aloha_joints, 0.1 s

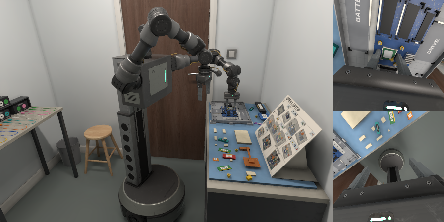R joints 146 -1 -133 107 -33 42 -161, 455 -41 1108, 0 0 -100, 0 -100 0, 110. L joints 98 58 -118 94 -69 3 56, 493 472 845, 0 0 -100, -94 -35 0, 44. Torso joints 711. Base. Camera 849 -1110 1509, -47 78 -40, 86 50 -4
[1.716, 1.008, -2.063, 1.642, -1.201, 0.050, 0.984, 0.40, 2.543, -0.026, -2.314, 1.866, -0.573, 0.740, -2.812, 1.00, 0.711, 0.000, 0.000, 0.000]

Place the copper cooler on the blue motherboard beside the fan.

[1.741, 1.015, -2.054, 1.660, -1.228, 0.058, 0.992, 0.40, 2.543, -0.026, -2.314, 1.867, -0.573, 0.740, -2.812, 1.00, 0.711, 0.000, 0.000, 0.000]
